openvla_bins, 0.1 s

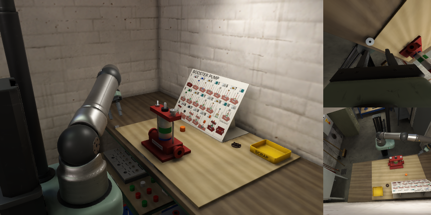R -246 43 1365, 30 95 -14, 91 -32 -26, 48. Base. Camera 597, -1 -94 -35

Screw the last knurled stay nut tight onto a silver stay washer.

128 131 130 130 127 129 111 128 128 128
